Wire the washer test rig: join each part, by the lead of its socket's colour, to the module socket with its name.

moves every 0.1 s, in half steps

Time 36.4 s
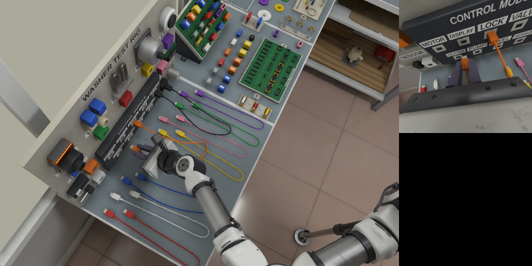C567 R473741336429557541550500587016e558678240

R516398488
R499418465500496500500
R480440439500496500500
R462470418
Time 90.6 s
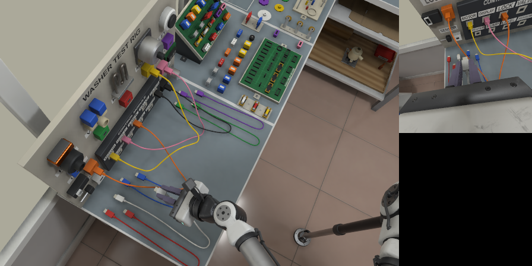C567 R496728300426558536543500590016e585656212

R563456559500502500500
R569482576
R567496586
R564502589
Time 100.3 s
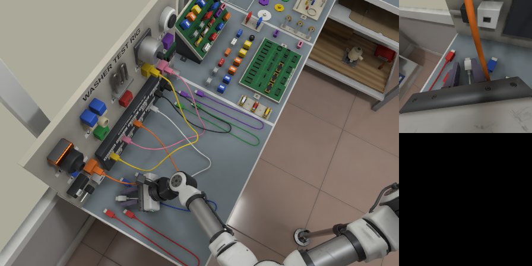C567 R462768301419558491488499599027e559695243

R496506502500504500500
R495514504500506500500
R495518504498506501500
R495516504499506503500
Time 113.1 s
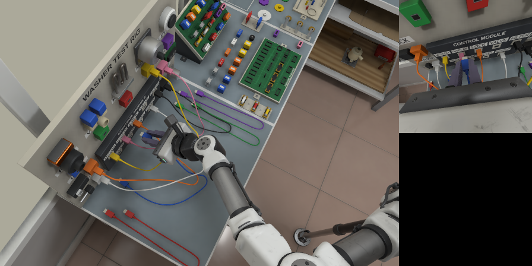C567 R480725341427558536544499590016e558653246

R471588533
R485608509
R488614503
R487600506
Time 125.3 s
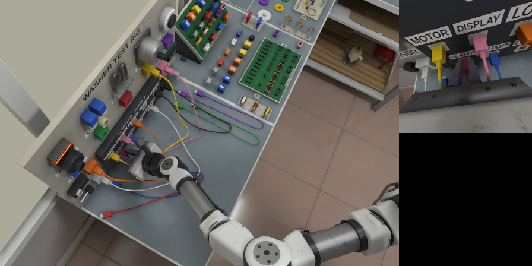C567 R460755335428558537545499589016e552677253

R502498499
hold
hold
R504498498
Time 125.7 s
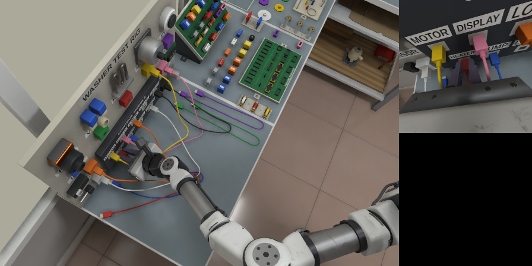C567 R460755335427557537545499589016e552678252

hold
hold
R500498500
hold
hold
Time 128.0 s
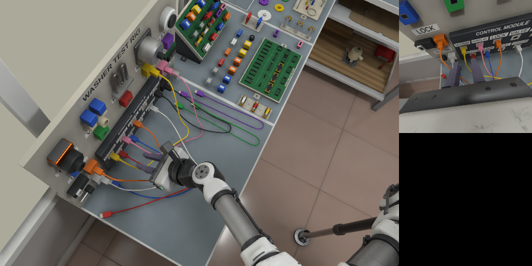C567 R481722318425557533540500591026e569646232

R518504401500482500500
R515514400500482500500
R505532412500482500500
R494552426500482500500
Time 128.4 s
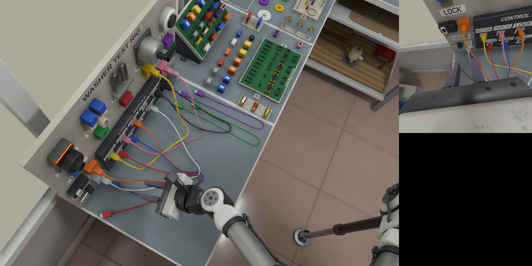C567 R483724298421557523528500596026e577648221

R488558446500484500500
R488548466500488500500e500550485
R494528483e500530491
Re499512498
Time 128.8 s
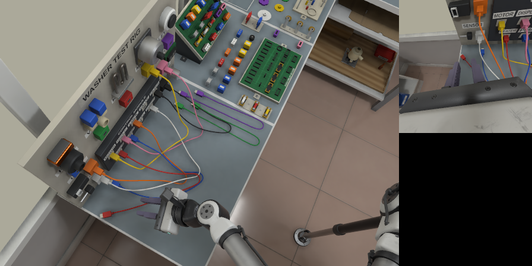C567 R481734289420557517520499598026e578658218

hold
hold
hold
R485510500500488500500
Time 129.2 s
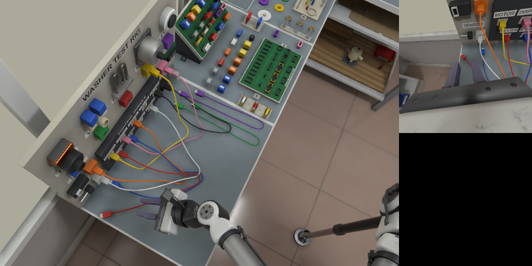C567 R481734289420557516519500598026e578658218

R470522501500476500500
R461532503500468500500
R458536500500464500500
R456538501500462500500
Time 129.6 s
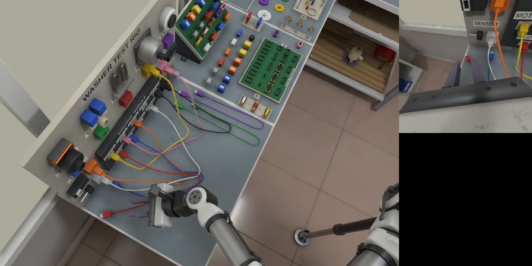C567 R472741289418557497496499600026e569666225

R456542501500462500500
R452554500500472500500
R443570500500486500500
R437584498
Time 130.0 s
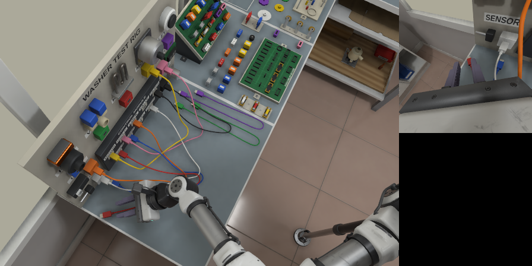C567 R461753290420558484479499598026e560677236

R439588497
R450578497500500500500
R462560498
R475544498
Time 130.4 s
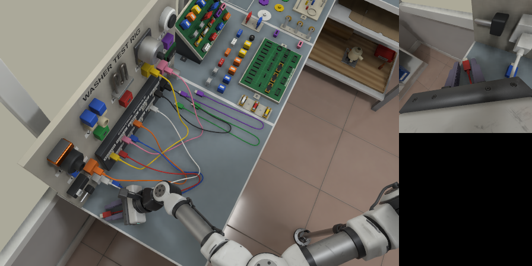C567 R451768289420558483479499598026e557689246

R486532498
R496518500
R499506498
hold
hold
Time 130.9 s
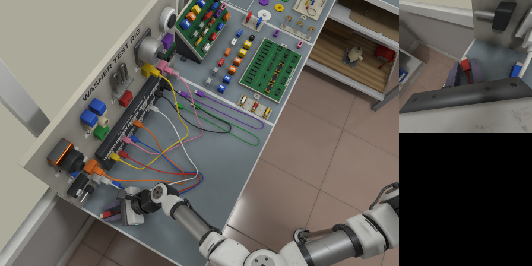C567 R450771289420558484479499598026e556693248

R500500500500500500474
hold
hold
hold
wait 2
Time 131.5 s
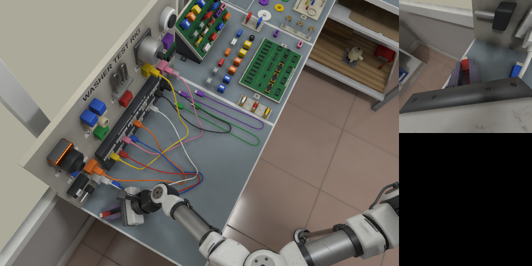C567 R450771289420558484479499598016e556693248

R501494502
R511470508
R521440512498502501500
R525414515498508501500e506434466
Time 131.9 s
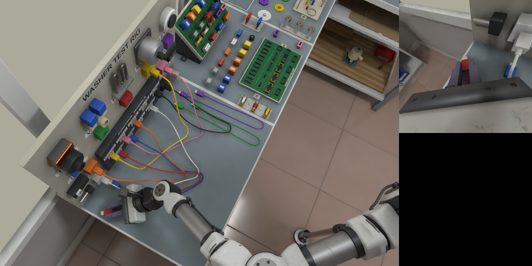C567 R452765290420557484480499598016e557689245

R522400518500516500500e511418462
R518394520500520500500
R518394520500522500500
R518396520499522498500
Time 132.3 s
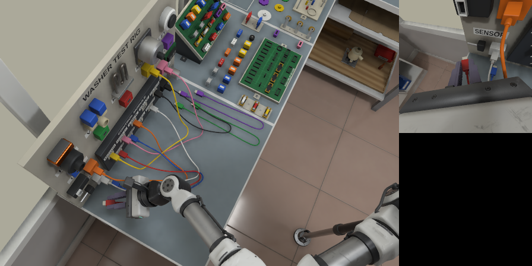C567 R457744294418557494492500600016e559672238

R519396522500520500500
R522402534500520500500
R527410549500522500500
R532430569500522500500
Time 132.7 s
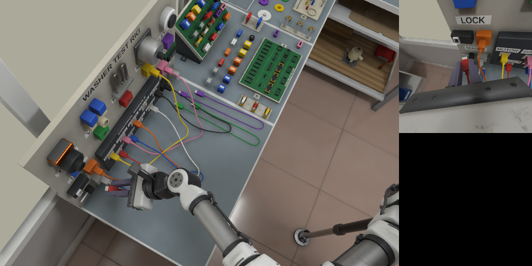C567 R462724301418557506508500600016e564656234

R537450584500522500500
R538464595502522499500
R538466597502522499500
R538468597500520500500
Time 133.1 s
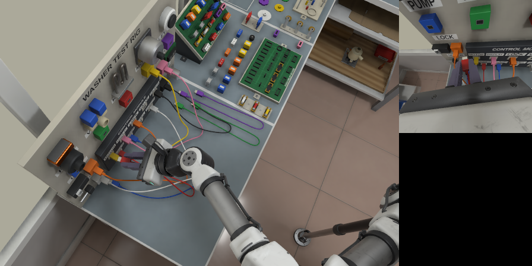C567 R470715320420557519523499597016e563649238

R539468599500520500500e488488530
R538470597500520500500e484504527
R536470596500522500500e483504530
R522470595500520500500
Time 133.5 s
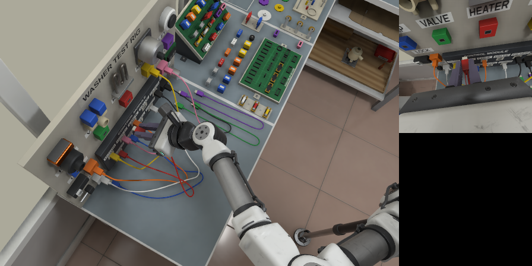C567 R479708340424557531537500593016e560648244

R507474591500518500500
R486484568
R470494540500504500500
R476498515
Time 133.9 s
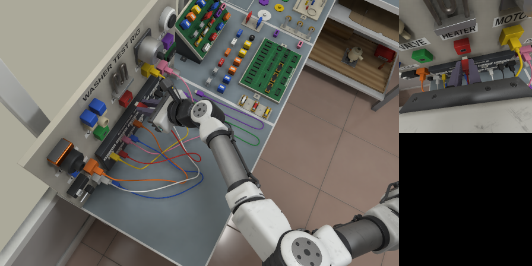C567 R477705354427558537545500589016e556647254

R491498504
hold
hold
R492502502
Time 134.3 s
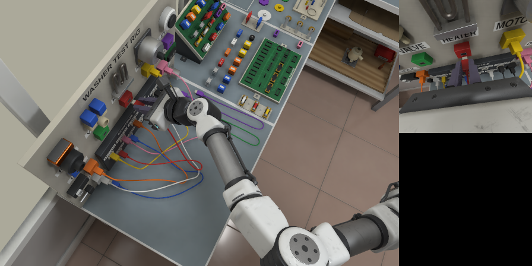C567 R476704355427557537545500589016e556648255

R484502503
R483500506
R485500507
R487500506
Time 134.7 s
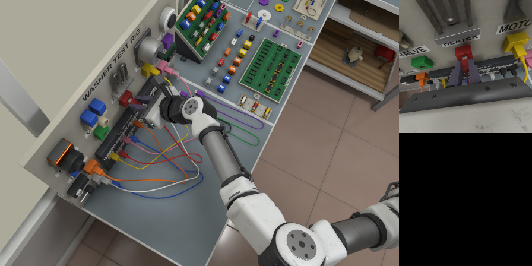C567 R473704356427558537545500589016e555648256

R485500507
R482502508
R480502509
hold
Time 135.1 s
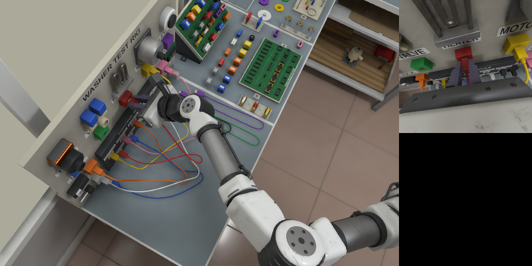C567 R472704357427558537545500589016e554648258

hold
hold
R496502500
R501500497
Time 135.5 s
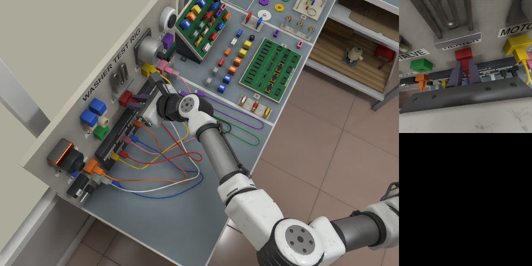C567 R471704357427558537545500589016e554649258

hold
R502500499
hold
hold
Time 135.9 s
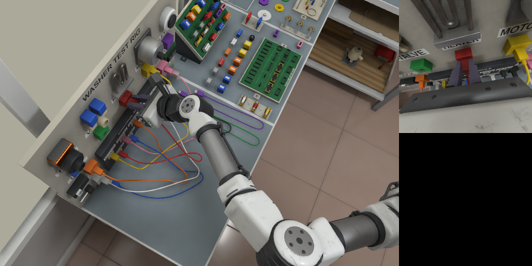C567 R471704357427557537545500589016e554649258

hold
R501500497502500499510
hold
hold
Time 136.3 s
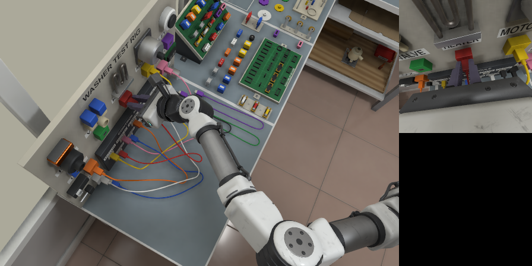C567 R471704357427557537545499589016e554649257

hold
hold
hold
R513494494
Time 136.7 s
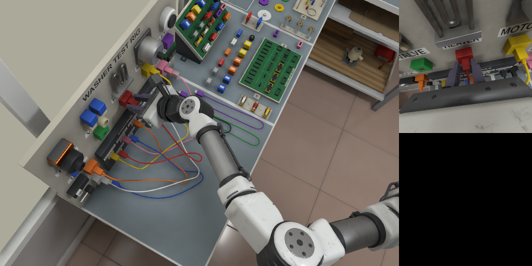C567 R472704357427557537545499589026e554649257

R536484483
R550474461500498500504e525484449
R544474433500496500500e532504426
R525486411500492500500e534518420
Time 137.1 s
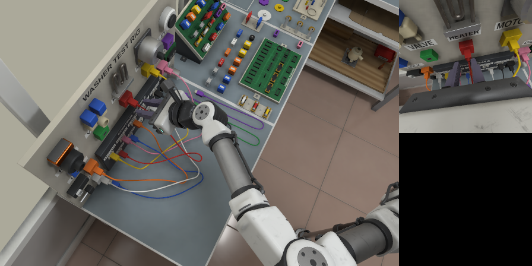C567 R480700349426557536544499590026e559647247

R505510403499488498500e533520429
R497536409499486498500
R499562421500486500500
R505580434500486500500
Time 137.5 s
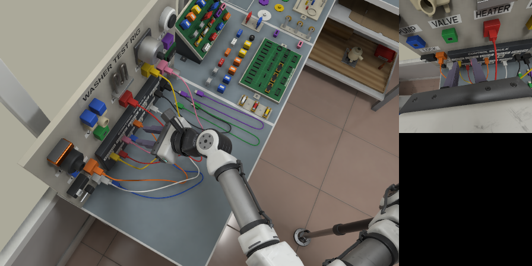C567 R480706330424558529535499594030e564653234

R508590441500486500500
R509590449500486500500
R509590449498486501500
R510582456498488501500
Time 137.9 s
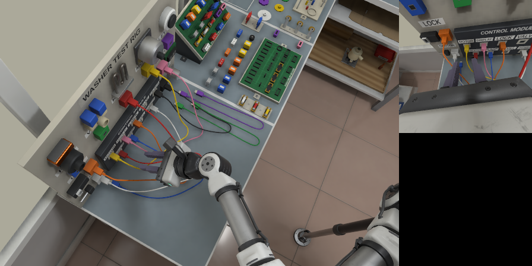C567 R482725319421558521526499597030e566666228

R508564465500492500500
R504540480500494500500
R502518490
hold
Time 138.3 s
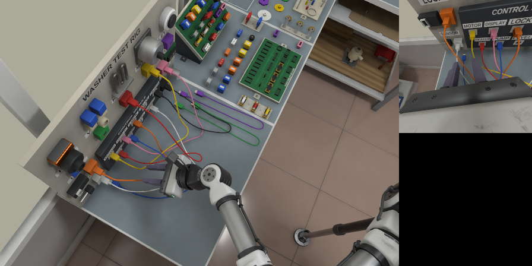C567 R483734313420557517521500598030e567674226

hold
hold
R498500501500500500470
hold
hold
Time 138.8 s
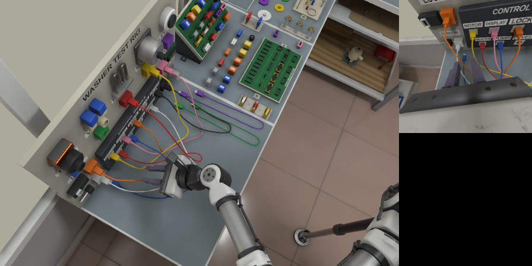C567 R483734313420557517521500598019e567674226

hold
hold
hold
R489510501500502500500
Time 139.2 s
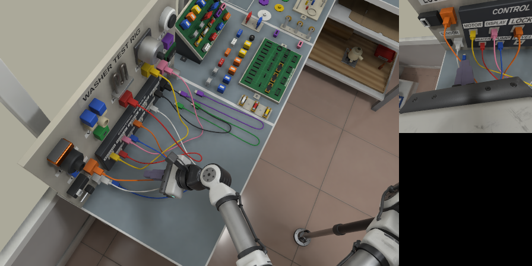C567 R483735313420557518521500598000e567674226

R466530503500508500500
R445550506500512500500
R435564506502514499500
R434572504502512499500
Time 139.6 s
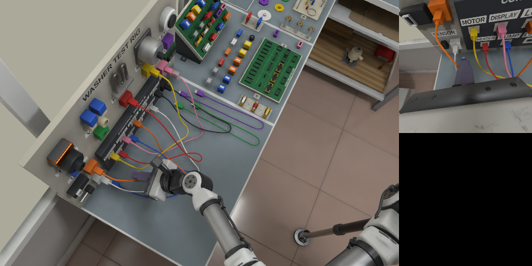C567 R471745315422558524529499596000e565678230

R438574500
R445576499
R448576498
R454570497
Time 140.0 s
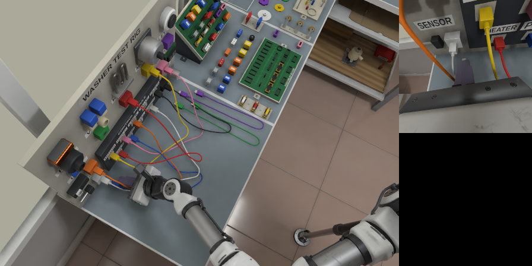C567 R459761314422557526531499595000e561689238

R463558495
R476538496500500500527
R488518499
hold
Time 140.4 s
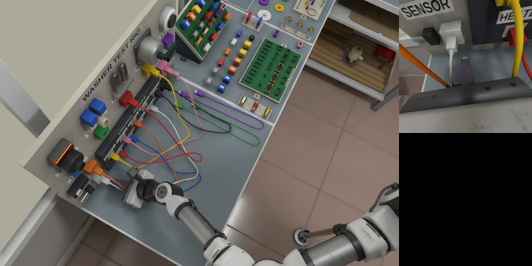C567 R455767314422557526531499595000e559694243

hold
hold
hold
hold
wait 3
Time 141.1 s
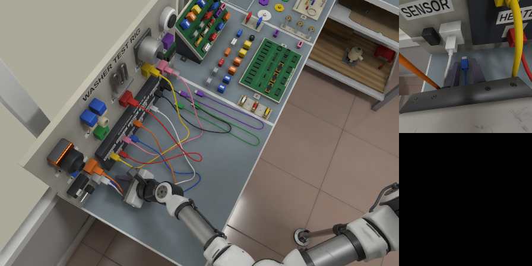C567 R455767314422557526531499595027e559694243

R495508498498502501500
R488514499498504501500
R486518498500504500500
R488516499500504500500
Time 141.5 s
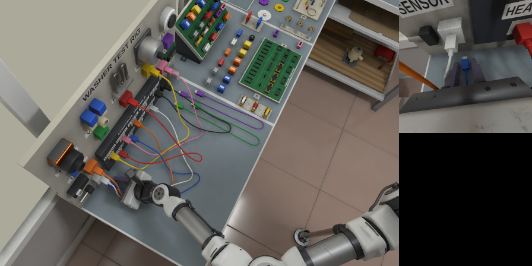C567 R452770314423557527533499595027e558695245

R493512499
hold
hold
hold
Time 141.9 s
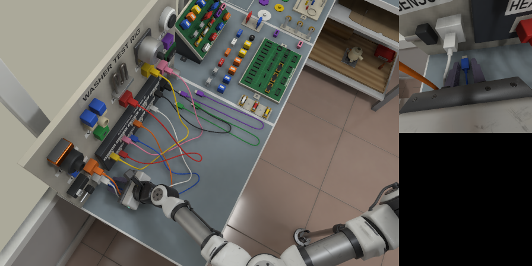C567 R452771314423557527533500594027e558696246

R497500499
R494500501501500502473
hold
hold
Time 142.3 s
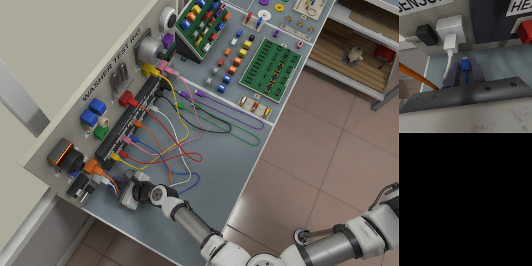C567 R451771314422557527533500594026e558697246

hold
hold
hold
R504498498
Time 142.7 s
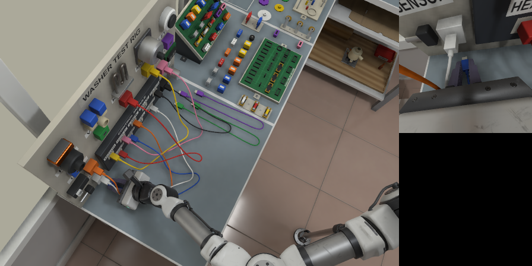C567 R451771314422557527533500594016e558697246

R529488491
R556474483
R575456476
R579444474501502497500
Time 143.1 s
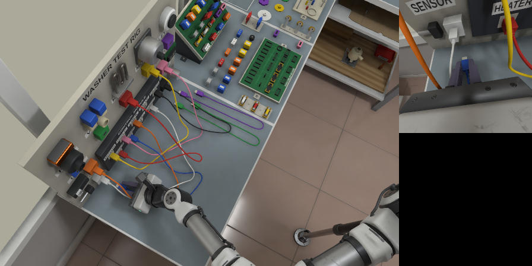C567 R463765310422557527533500594016e563694236

R575430476501504497500
R567420478
R563414479500504500500
R561414478500504500500e541428450
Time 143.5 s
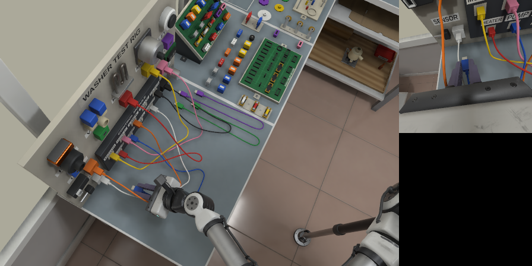C567 R477748305423557529536500593016e571680223

R561414478500506500500
R559414479
R557412480500504500500
R549410482
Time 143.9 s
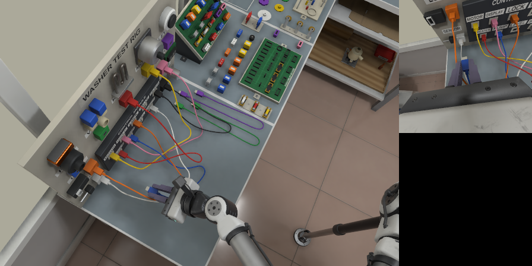C567 R490730301424557532539500592016e580664214

R510414484500500500500e527418496
R465420487500496500500e502424519
R426436493502492499500e478438537
R408448497500488500500e462458546
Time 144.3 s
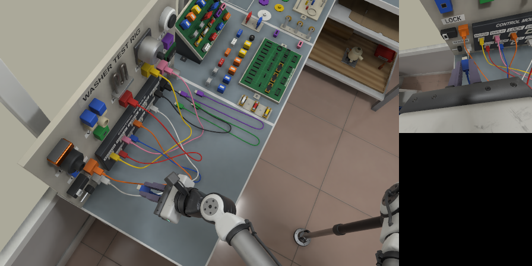C567 R481715299423557529535499594016e582648217

R402454497500488500500e458488542
R402456497500488500500e457496544
R403462501500492500500e456508543
R409466509e458512542
